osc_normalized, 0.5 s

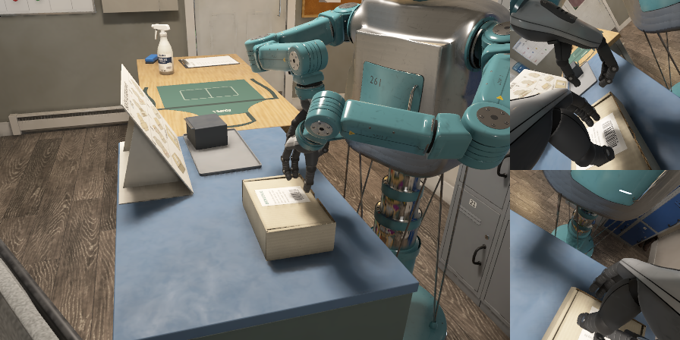R 421 -7 1004, 43 -26 -87, -74 45 -50, 39, tips 15 20 124, 21 74 125, 4 74 125. L 478 69 967, -1 -2 -100, 17 99 -2, 48, tips 15 -15 125, 21 -78 125, 4 -77 125. Base. Camera 1042 739 1430, -49 -75 -45, -83 55 0

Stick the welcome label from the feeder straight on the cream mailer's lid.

[0.000, 0.000, 0.000, 0.000, 0.000, 0.000, -0.45, 0.000, -0.055, 0.001, 0.000, 0.052, 0.001, 0.000, 0.052, 0.001, 0.230, 0.562, 0.219, -0.046, 0.053, 0.426, -0.45, 0.000, 0.019, 0.001, 0.000, -0.036, 0.002, 0.000, -0.035, 0.001, 0.000, 0.000, 0.000]
